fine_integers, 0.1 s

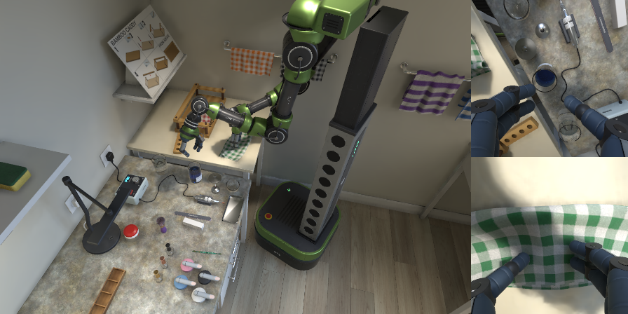R 387 164 20, -1 3 -100, -30 95 3, 50, tips 0 -34 146, 12 33 147, -12 33 147. L 416 476 187, 0 0 -100, 13 99 0, 36, tips 0 27 145, 12 -26 147, -12 -26 147. Base. Camera -340 1166 1219, 41 -55 -73, -80 -60 0
38736,16424,2019,4798,-31003,-499,5006,0,-3406,14601,1151,3307,14651,-1151,3314,14664,41617,47636,18747,-2105,-31335,48,3579,0,2719,14544,1152,-2572,14662,-1151,-2567,14669,0,0,0

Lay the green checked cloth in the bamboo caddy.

38761,16479,1897,4786,-31002,-529,5009,0,-3442,14557,1152,3281,14664,-1152,3261,14685,41603,47605,18766,-2107,-31337,42,3611,0,2651,14535,1152,-2538,14652,-1152,-2610,14664,-8,-3,-4
